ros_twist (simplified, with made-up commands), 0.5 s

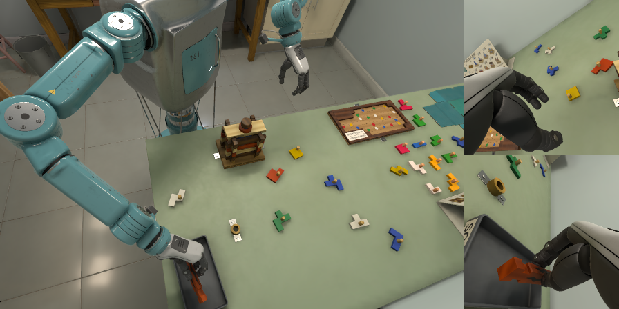R 525 -559 80, 34 -31 -89, 85 50 15, 0, tips -4 43 121, 23 49 125, 9 60 130. L 466 78 230, 0 0 -100, -97 24 0, 49, tips 15 -15 124, 24 -79 125, 6 -79 126. Base. Camera 588 -583 761, -21 48 -85, 84 54 10

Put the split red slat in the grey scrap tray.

right_twist: {linear: {x: 0.002, y: 0.003, z: -0.032}, angular: {x: -0.02, y: 0.00, z: 0.03}}
right_gripper: {position: 0.000}
right_thumb: {thumb_x: 0.000, thumb_y: 0.000, thumb_z: 0.000}
right_index: {index_x: 0.000, index_y: 0.000, index_z: 0.000}
right_middle: {middle_x: 0.000, middle_y: 0.000, middle_z: 0.000}
left_twist: {linear: {x: 0.000, y: 0.000, z: 0.000}, angular: {x: 0.00, y: 0.00, z: 0.00}}
left_gripper: {position: 0.050}
left_thumb: {thumb_x: 0.000, thumb_y: 0.000, thumb_z: 0.000}
left_index: {index_x: 0.000, index_y: 0.000, index_z: 0.000}
left_middle: {middle_x: 0.000, middle_y: 0.000, middle_z: 0.000}
cmd_vel: {linear: {x: 0.000, y: 0.000}, angular: {z: 0.000}}
